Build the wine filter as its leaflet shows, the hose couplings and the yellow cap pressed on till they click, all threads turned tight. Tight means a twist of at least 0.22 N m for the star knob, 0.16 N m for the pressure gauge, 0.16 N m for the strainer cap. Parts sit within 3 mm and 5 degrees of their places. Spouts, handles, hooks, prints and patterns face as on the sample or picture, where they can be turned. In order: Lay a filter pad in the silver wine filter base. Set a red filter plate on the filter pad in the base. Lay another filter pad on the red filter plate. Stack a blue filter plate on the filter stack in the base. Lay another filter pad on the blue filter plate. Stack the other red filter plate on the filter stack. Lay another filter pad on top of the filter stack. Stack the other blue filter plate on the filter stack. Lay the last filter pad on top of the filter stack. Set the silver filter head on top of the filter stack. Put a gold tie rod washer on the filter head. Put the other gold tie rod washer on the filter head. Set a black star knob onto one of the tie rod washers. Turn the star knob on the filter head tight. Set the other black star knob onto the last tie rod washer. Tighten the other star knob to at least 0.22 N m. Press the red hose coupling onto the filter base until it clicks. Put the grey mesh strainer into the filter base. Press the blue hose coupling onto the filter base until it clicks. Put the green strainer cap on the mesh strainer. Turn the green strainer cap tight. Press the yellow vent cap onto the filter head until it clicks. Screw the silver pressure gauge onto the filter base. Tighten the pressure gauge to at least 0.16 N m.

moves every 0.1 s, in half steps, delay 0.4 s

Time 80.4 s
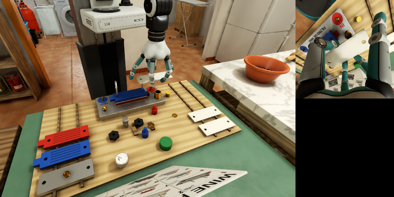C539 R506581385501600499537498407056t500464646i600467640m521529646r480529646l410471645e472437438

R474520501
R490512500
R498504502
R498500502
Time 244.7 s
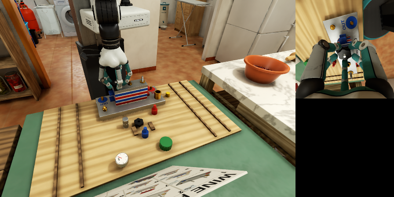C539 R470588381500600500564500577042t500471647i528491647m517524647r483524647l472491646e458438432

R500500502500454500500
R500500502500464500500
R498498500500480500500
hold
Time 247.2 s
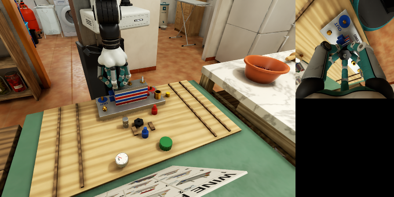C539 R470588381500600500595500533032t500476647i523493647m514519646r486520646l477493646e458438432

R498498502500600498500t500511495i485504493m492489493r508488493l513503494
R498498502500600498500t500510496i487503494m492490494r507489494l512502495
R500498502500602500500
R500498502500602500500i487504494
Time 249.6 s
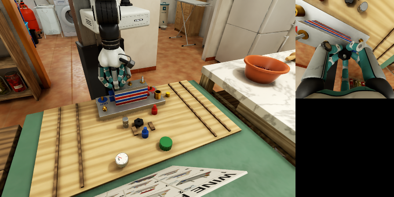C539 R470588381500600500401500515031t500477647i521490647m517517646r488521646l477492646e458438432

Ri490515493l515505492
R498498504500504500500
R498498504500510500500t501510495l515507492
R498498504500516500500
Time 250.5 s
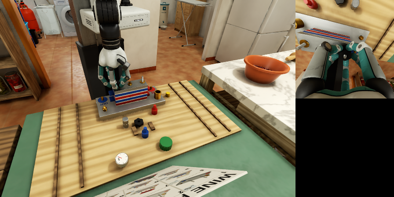C539 R470588380500600499406500533032t500478646i521490646m515519647r489523647l479490646e458438432

R498500506500524500500
hold
hold
Rt501510495i491506495m487491492r502480491l516503492
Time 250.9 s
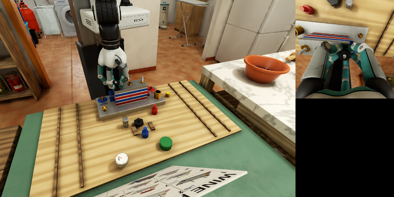C539 R470588380500600500412500547032t500477646i522497646m515518646r490523646l476492646e458438432

Rt500504498i496503498m493497497r502492497l508502497
R500498506500502500500t500499500i500501500m500501500r499500500l500500501
Ri500501500l499500500
R500496504i500500499m499501500r498500500
R500490504502502500500t500499500i500500499m499501500r498500500l499500500
R500476504t500498500i501500500m499502500r498501500l498499500
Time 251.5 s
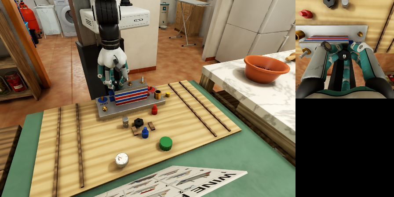C539 R470588380500600500415500553032t500476647i522495647m516517646r492524646l475493646e458438432

R500460502t500494499i505499499m501505499r496503500l495498500
R504450496498494500500t500495500i505498499m501505499r495501500l496498500
R510448488498486500500t500497500i504497500m501504500r495500500l498499500
R525468471500468500500i501498500r496499500l500499500
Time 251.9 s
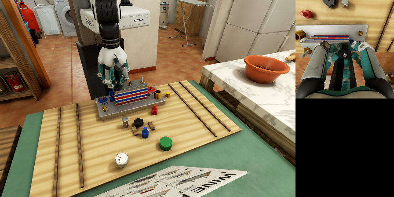C539 R470586381500600500416500554037t500474647i525494647m518520647r490525647l474493647e458437432

R538496456502452500500r498499500
R548526446502442500500r499499500
R552548442500438500500r499499500
R552562442500438500500
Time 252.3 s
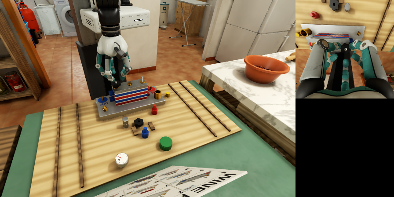C539 R472576379500600499412500547045t500470647i529492646m518525646r484526647l470491647e457433439

R548568446498442498500
R544570452498446498500
R538568458498452498500
R529558467498464498500
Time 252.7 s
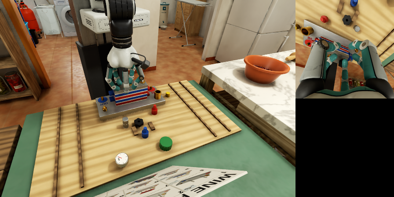C539 R483584367499600501400499505045t500470647i529491646m518525647r482525647l471490647e462440429

R519542479500476500500
R510524490500488500500
R502512496498496498500
hold
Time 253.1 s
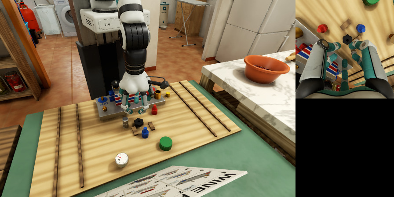C539 R492599356500600500406500466045t500470647i529491646m518525647r482525647l471490647e470454415

R498500502500500500500
hold
hold
R498506502500502500500
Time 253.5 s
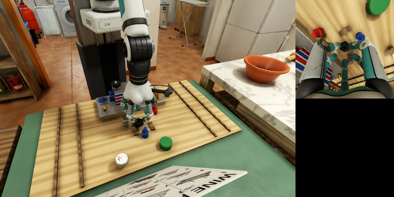C539 R494604354500600500409500458045t500470647i529491646m518525647r482525647l471490647e472460411

R498516500500506500500
R498534500498508500500
R498544498498506500500
R498536500500504500500
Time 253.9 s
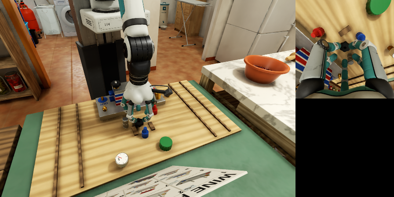C539 R494605354500600500409500458045t500470647i529491646m518525647r482525647l471490647e472460411

R498520500
hold
R500500502
hold
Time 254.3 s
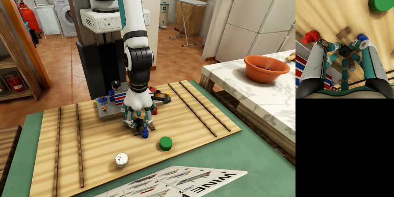C539 R494613353500600500407500463045t500470647i529491646m518525647r482525647l471490647e474465408

hold
Rt500502500i499500500m499498500r501499500l502501500
Rt500505500i496501500m497496500r503496500l505502500
Rt500505500
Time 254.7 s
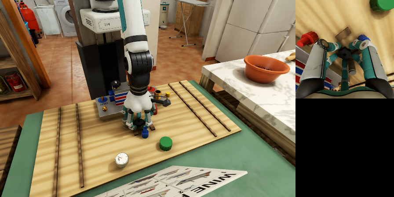C539 R494614353500600500407500463045t500470647i529491646m518525647r482525647l471490647e474467407

Rt500505500i496501500m497496500r503496500l505502500
Rt500505500i496501500m497496500r503496500l505501500
Rt500501500i496501500m497496500r500499500l505502500
R498500502t500503499i497501499m498497499r502496498l504501498
Rt500509496i489503495m494490494r507489494l512504494
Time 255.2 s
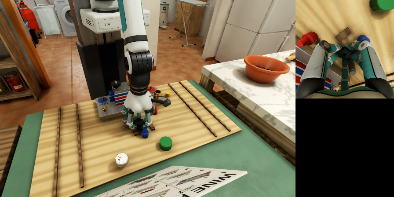C539 R494614353500600500407499463037t500474647i526492646m516522647r484522647l475492647e474467407

Rt500514493i482506490m489484490r512483490l519506489
Rt500516491i480506488m488483488r513482488l521507487
Rt500515492i481506489m488483489l520507488
R498494500
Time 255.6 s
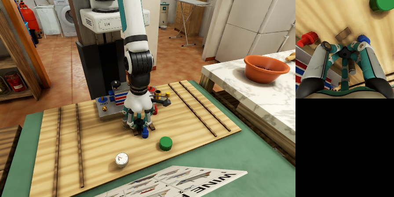C539 R494614353500600500407499463034t500476647i524492647m514520647r485521647l477492647e474467407

R498488500
R498474504500498498500
R500460508500492498500
R501444524500472500500
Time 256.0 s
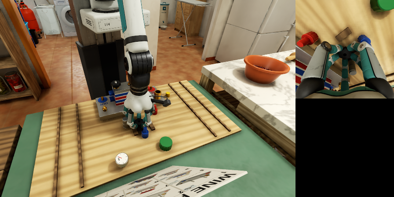C539 R494614353500600500407500463031t500477646i523493646m514519646r486520646l478493646e474467407

R502432540500452500500
R502426556500436500500
R503426566500424500500
R503430570500420502500
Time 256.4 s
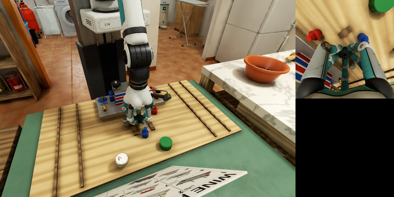C539 R494608355500600500409500458031t500477646i523493646m514519646r486520646l478493646e473463409

R503436570500420502500
R503442570502418500500
R501448568502418500500r511482489l519508489
R501456566502422500500
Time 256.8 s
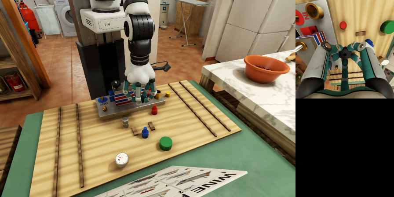C539 R495592367500600499442499419031t500477646i523493646m514519646r486520646l478493646e471449421

R502466560502430500500
R502484546500446500500
R499500532500460500500
R499506518502478500500
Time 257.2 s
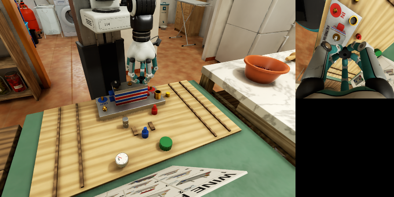C539 R496580382500600499500499400031t500477646i523493646m514519646r486520646l478493646e468437436

R498506506
hold
R498500500500500500500
hold
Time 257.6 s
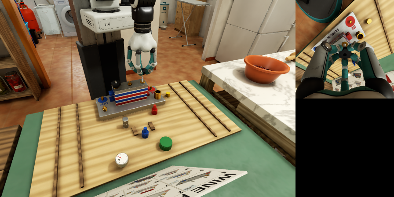C539 R497578392500600499537499407031t500477646i523493646m514519646r486520646l478493646e466433444

hold
hold
hold
R496498500
hold
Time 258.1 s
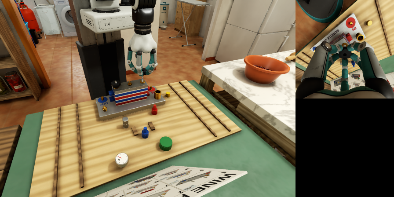C539 R497578392500600500538500407031t500477646i523493646m514519646r486520646l478493646e467433444

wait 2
R496502502
R496506502
R498510500
R498512500
R498510500
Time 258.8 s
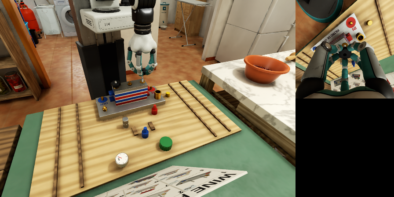C539 R497578392500600500538500407031t500477646i523493646m514519646r486520646l478493646e467433444

R498506500
R498502502
R498500502
hold
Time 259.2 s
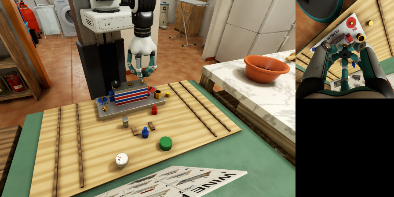C539 R496581392500600500538500407031t500477646i523493646m514519646r486520646l478493646e468434442

Rm488484489r510481489
R498498500500496500500
R498500500500484500500
R498500502500468500500
R498500502500450500500
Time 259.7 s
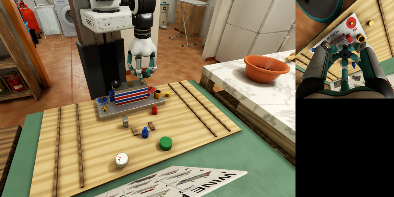C539 R496582392500600500538500407031t500477646i523493646m514519646r486520646l478493646e468435441

R498500502500434500500
R498502500500416500500
R498502500500404500500
R498502500500398500500
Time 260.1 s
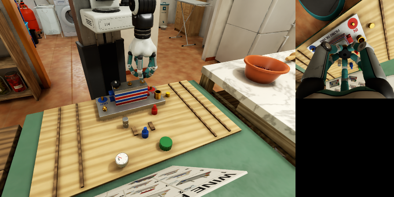C539 R497582392500600500549500413031t500477646i523493646m513520646r486519646l478493646e468435441

R498500502498396500500
R498500502498396500500
R498502502500398500500i481504489r511482489l519509489
R498504502500398500500
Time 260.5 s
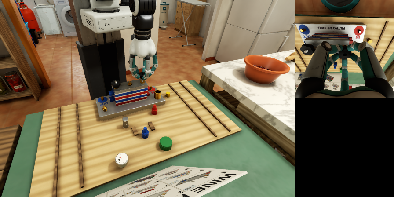C539 R497583392500600500590500457031t500477646i523493646m513520646r486519646l478493646e469435440

R498502502500396500500
R498502502500396500500
R498502502500396500500
R498502502500398502500
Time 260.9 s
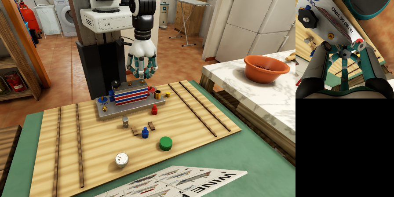C539 R497583392500600500594500534031t500477646i523493645m513520646r486519646l478493646e469435440

R498502502500404502500
R498502502500418500500
R498502502500436500500
R498506502500462500500
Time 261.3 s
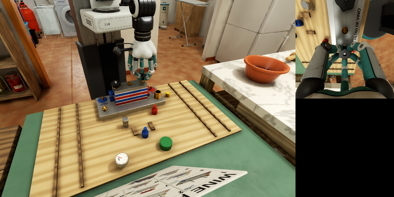C539 R497584392500600500542500591031t500477646i522492645m513519646r486519646l478493646e469436440

R498510502500484500500
Ri482506490m489484490
hold
hold
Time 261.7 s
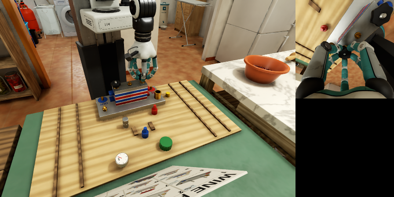C539 R497585392500600499482501598031t500477646i523492645m513519646r486519646l478493646e470436439

R498504504502518500500i482505491m490485491r510484490l518509490
R498504504502536500500t500513493i483504492m491486492r509485491l517509491
R498504504500546500500i484504492m490487492l516508491
R498504504500554500500t500513494m490488493r508485493l515507492
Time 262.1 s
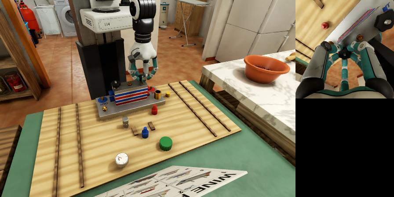C539 R497586392500600499474501597031t500477646i523493645m513519646r486519646l478493646e470436438

R498504502500562500500i485505493r507486493
R498504502500568500500t500513494m491489493
R498504504500584500500t500512494
R498504504500600500500
